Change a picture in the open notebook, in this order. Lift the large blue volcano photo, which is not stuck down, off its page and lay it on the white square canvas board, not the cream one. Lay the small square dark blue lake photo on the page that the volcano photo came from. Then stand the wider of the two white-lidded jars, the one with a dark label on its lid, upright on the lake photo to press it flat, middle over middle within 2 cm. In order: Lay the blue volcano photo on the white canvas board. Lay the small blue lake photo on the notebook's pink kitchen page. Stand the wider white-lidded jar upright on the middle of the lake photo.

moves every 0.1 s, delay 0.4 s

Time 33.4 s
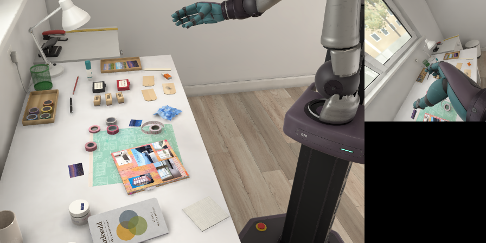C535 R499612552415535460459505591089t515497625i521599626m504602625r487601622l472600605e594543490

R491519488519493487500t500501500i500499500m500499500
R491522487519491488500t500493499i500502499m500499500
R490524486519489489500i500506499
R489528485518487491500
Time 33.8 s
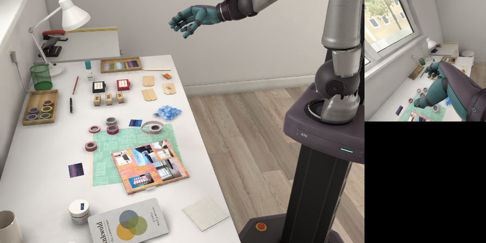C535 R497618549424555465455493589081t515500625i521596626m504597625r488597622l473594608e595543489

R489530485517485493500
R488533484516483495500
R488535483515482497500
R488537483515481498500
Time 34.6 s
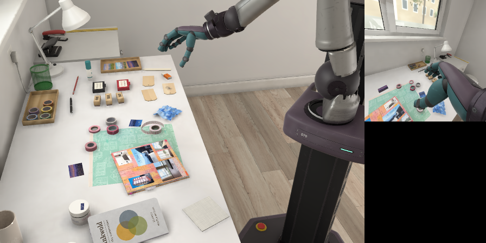C535 R490638540446580475428471563083t515498624i521596625m504595625r488597622l473593608e583545491

R488541482512479500500
R488541482512479499500
R488541482512479498500
R488540482512480496500
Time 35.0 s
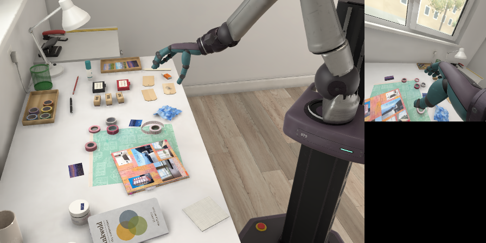C535 R486652534453585476415464539083t515498624i521596625m504595625r488597622l473593608e570550495

R488539483512481493500
R489537484512482491500
R489535485512483489500
R490533486512484487500
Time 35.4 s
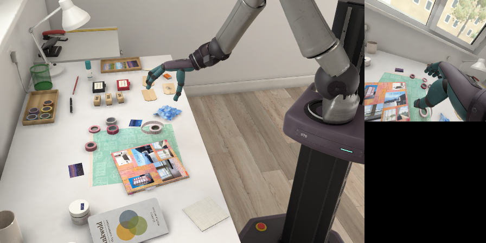C535 R482666528460589477408462512083t515498624i521596625m504595625r488597622l473593608e557558499

R490532487512486485500
R491531487512487484500
R491531488512488483500
R492531489512489483500
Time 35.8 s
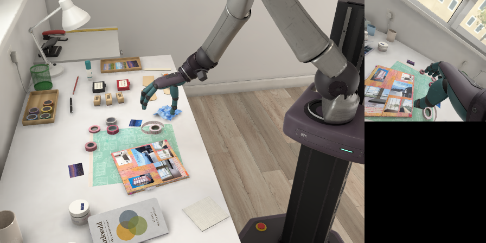C535 R478679523474595483405472487083t515498624i521596625m504595625r488597622l473593608e548565499

R492533489511491483500
R493534491509493486500
R495534492506496490500
R498527495
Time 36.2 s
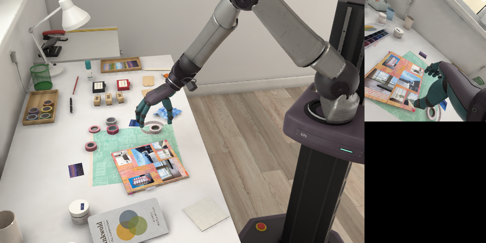C535 R476690519495600494405493469083t515498624i521596625m504595625r488597622l473593608e541571494

hold
R501506499
hold
hold
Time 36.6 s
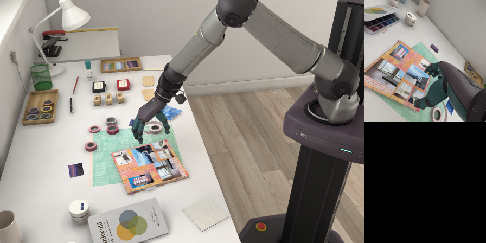C535 R474702517511599504408511462083t515498624i521596625m504595625r488597622l473593608e533580487

hold
hold
hold
R501498500
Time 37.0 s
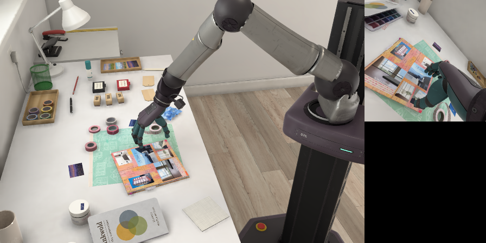C535 R474705516511599505408512462083t515498624i521596625m504595625r488597622l473593608e531583487

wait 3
R505505499e500501505
R509512497
R511518496
R509520495
R506518497
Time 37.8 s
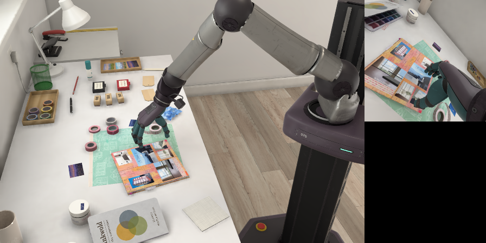C535 R474704516511599504408512462083t515498624i521596625m504595625r488597622l473593608e531583487

R504515498500499500500
R502509500
R502504500
hold
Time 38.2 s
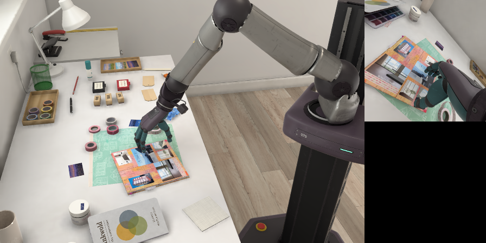C535 R476709515511599505408512462083t515498624i521596625m504595625r488597622l473593608e531584488

hold
hold
Rm500501500
hold
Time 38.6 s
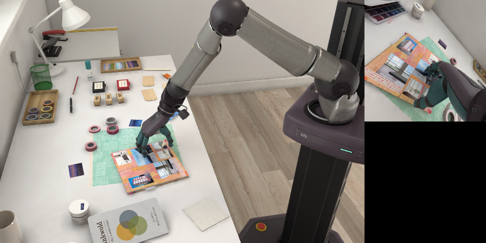C535 R477713515511599505408512462083t515498624i521596625m504595625r488597622l473593608e529587489

R499500504
R496500511
R494501517
R493501521
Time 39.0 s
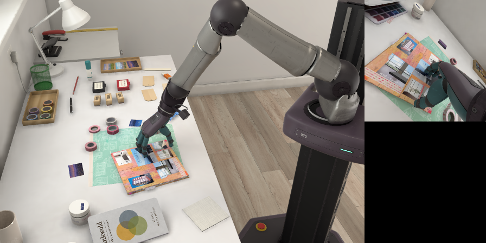C535 R477714515511599505408512462083t515498624i521596625m504596625r488597622l473593608e529587489

R493500521m500500501
R493500521
R492496516500501500500
R489489512500501502500
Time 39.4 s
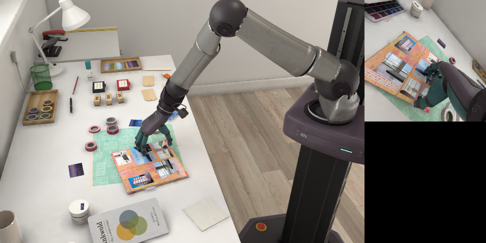C535 R476714517511599505408512462083t515498624i521596625m504596625r488597622l473593608e529588491

R481488510498502504500m499500500
R473491510497502507500
R469498511497502508500
R469501511497502508500
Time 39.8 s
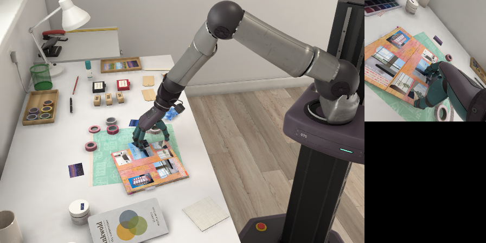C535 R473713524511599504408512462083t515498624i521596625m505596626r488597622l473593608e527591493

R477501508498502507500
R487500504
hold
hold
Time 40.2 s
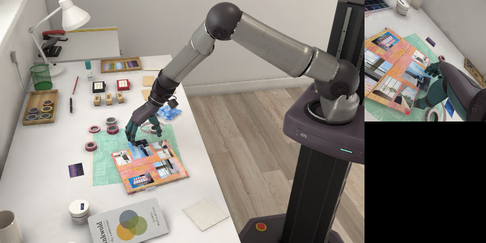C535 R465711527505600502407505463083t515498624i521596625m504596626r488597622l473593608e527593496

hold
hold
hold
hold
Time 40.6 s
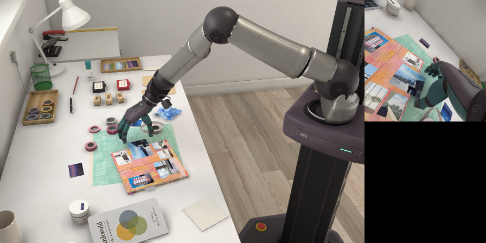C535 R458711529499600500406499465083t515498624i521596625m504596626r488597622l473593608e526596499

hold
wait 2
R501500500
R500506500500501500500
R500512499500502500500e498507505
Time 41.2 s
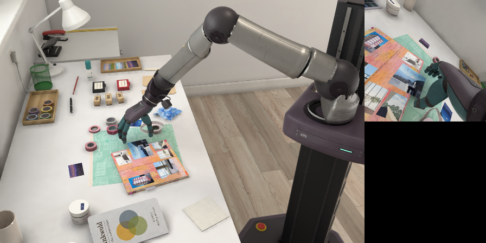C535 R458711529499600500406499465083t515498624i521596625m504596626r488597622l473593608e526596499

R500515499
R501513499
R501508499
hold
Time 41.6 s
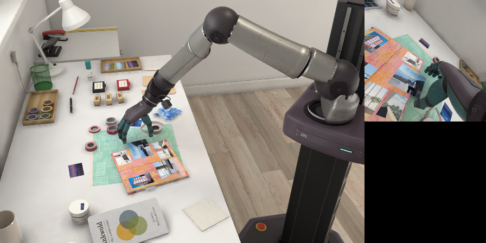C535 R458712529499600500406499465083t515498624i521596625m504596626r488597622l473593608e526596499

hold
hold
Rt500506500i500495500m500496500r500495500l500497501
hold
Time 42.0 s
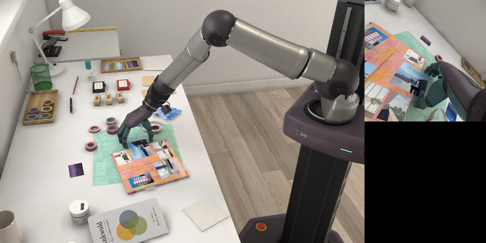C535 R458716529499600500406499467083t515498624i521596625m504596626r488597622l473593608e525599501

Rt500506500i500495500m500496500r500495500
Rt500503500i500496500m500495500r500496500
Rt500503500i500498500m500499499r500494500l499500500
Rt500504500i500498500l499500500
Rt500504500i500498500m501500500r500496500l499499499
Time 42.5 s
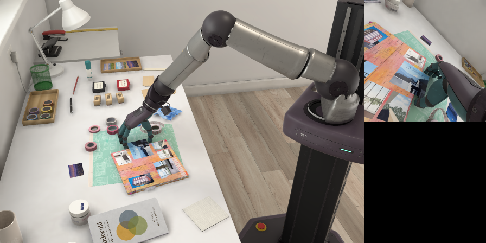C535 R458717529499600500406499467075t515502624i521592625m504593626r488593622l473589609e525599501

Rm500499500
Rt500504500r500498500
Ri500497500m500499500r500498500l499502498
hold
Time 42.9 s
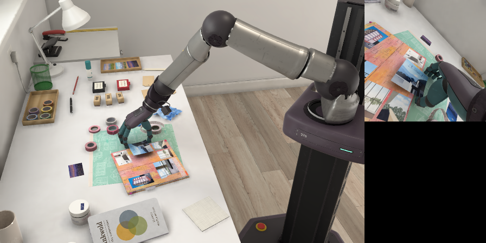C535 R458717529499600500406499467070t515505624i521590625m504590625r488587622l473586610e525599501

hold
R501499500t500502500m500499500r500499500l500501499
R501496500
R501492500l500499500
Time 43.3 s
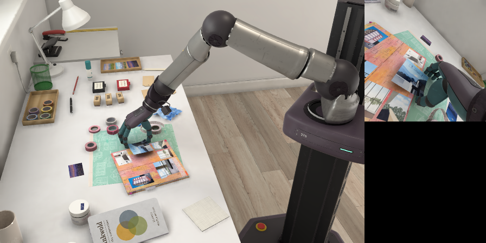C535 R458717529499600500406499467068t515506624i521589625m504589625r488584622l473584611e525599501

R501486499
R501481498r500499500
R502475497t500502500i500498500m500499500
R503470494l500499500
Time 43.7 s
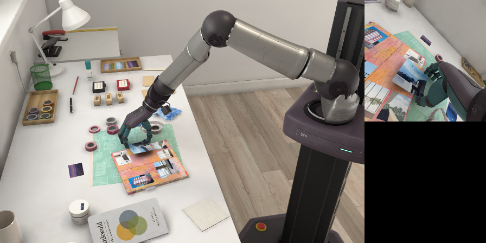C535 R458716529499600500406499467067t515507624i521589625m504589625r488583622l472585609e525599501

R504468491r500499500
R505467488m500499500
R506468484t500501500i500499500r500499500
R508470481l500499500
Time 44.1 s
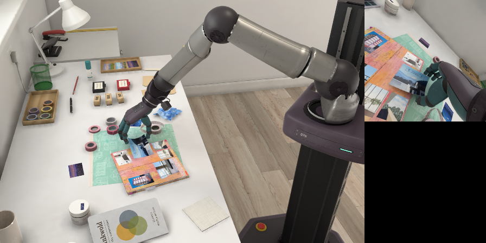C535 R458711529499600500406499467065t515508624i521587625m504588625r488582622l472584609e526595499

R508473480r500499500
R508477482t500501500i500499500m500499500
R505484487
hold
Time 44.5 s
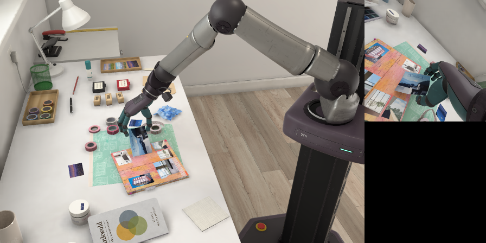C535 R459700525499600500406499467063t515509624i521586625m504587625r488582622l472583609e530587495

Rt500502500i500499500r500499500
hold
Rl500499500
Ri500499500m500499500
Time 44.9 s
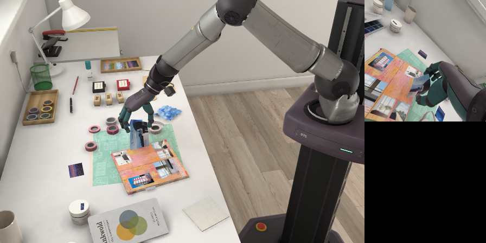C535 R461692519499600500406499467062t515509624i521585625m504586625r488581622l472582609e534579490

hold
Rr500499500
Ri500499500
Rt500501500
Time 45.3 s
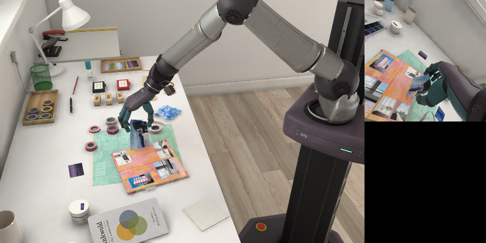C535 R461692518499600500406499467060t515510624i521585625m504586625r488580622l472582609e534579489

hold
Ri500499500
hold
Rl500499500
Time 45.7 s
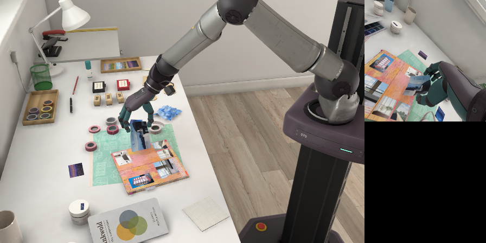C535 R462692518499600500406499467059t515511624i521585625m504585625r488579622l472582609e534579489

Rm500499500
hold
Ri500499500
Rt500501500
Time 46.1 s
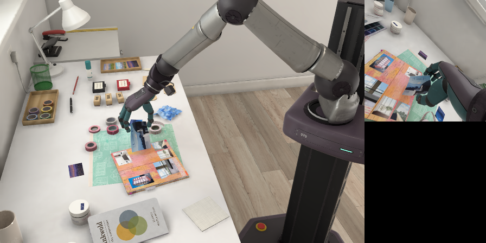C535 R462692518499600500406499467059t515511624i521584625m504585625r488579622l472582609e534579489

hold
hold
Ri500499500r500499500
hold
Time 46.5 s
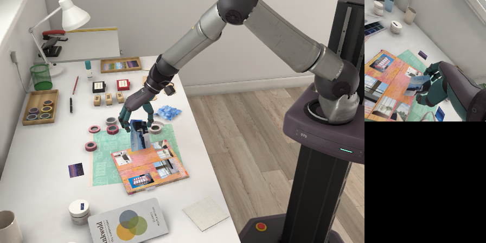C535 R462692518499600500406499467058t515511624i521584625m504585625r488579622l472581609e534579489

R503494496500500501500t500501500
R508483488500501503500
R513474477501503507500
R516471469502506513500
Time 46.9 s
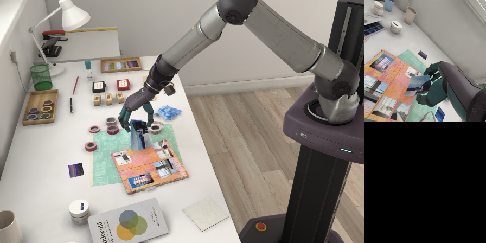C535 R462692518499600500406499467058t515511624i521583625m504585625r488579622l472581609e534579489

R519476465502508518500
R520483465501510520500
R520489467500512520500
R519493467498513520500
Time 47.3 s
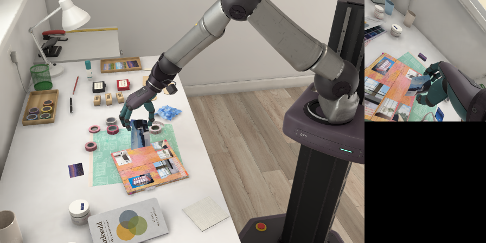C535 R463688515496600500405496468057t515512624i521583625m504585625r488578622l472581609e537574487

R519494467496513520500
R519496467494514519500
R519497465492515518500
R520499463489516515500l500499500
